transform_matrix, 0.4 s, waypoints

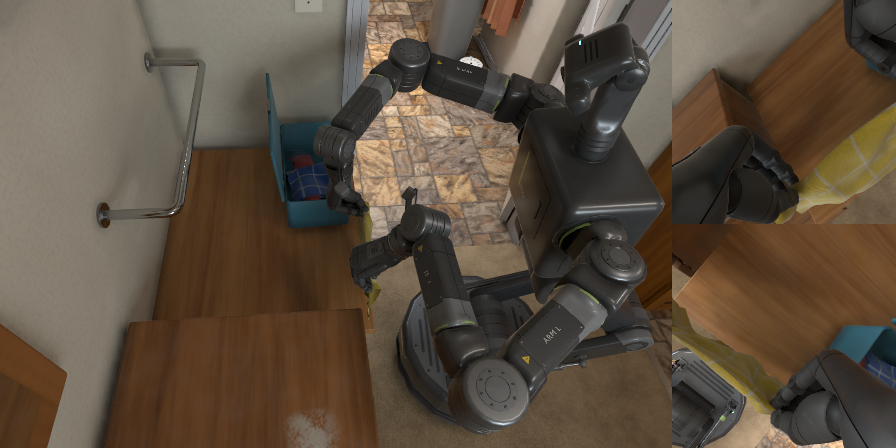R 458 -57 172, -73 -8 -67, 67 7 -74, 0, tips 15 41 124, 21 52 126, 4 49 125, -12 47 121, -27 49 109. L 447 127 173, -10 0 -99, -99 0 10, 0, tips 14 -37 125, 22 -51 126, 3 -49 126, -13 -47 122, -28 -49 109. Base. Camera 544 628 1021, -2 -60 -80, -100 -1 3
right matrix: -0.107 0.671 -0.734 0.458 0.994 0.072 -0.079 -0.057 0.000 -0.738 -0.674 0.172; gripper: 0.000; thumb: 0.015 0.041 0.124; index: 0.021 0.052 0.126; middle: 0.004 0.049 0.125; ring: -0.012 0.047 0.121; little: -0.027 0.049 0.109
left matrix: 0.001 -0.995 -0.102 0.447 -1.000 -0.002 0.003 0.127 -0.003 0.102 -0.995 0.173; gripper: 0.000; thumb: 0.014 -0.037 0.125; index: 0.022 -0.051 0.126; middle: 0.003 -0.049 0.126; ring: -0.013 -0.047 0.122; little: -0.028 -0.049 0.109
base: 0.000 0.000 0.000

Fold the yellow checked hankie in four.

right matrix: -0.104 0.668 -0.737 0.458 0.995 0.071 -0.076 -0.057 0.001 -0.741 -0.671 0.172; thumb: 0.018 0.067 0.112; index: 0.020 0.034 0.119; middle: 0.005 0.042 0.122
left matrix: 0.001 -0.995 -0.104 0.447 -1.000 -0.002 0.004 0.127 -0.005 0.104 -0.995 0.172; thumb: 0.018 -0.067 0.113; index: 0.020 -0.036 0.119; middle: 0.005 -0.039 0.121; ring: -0.013 -0.048 0.122
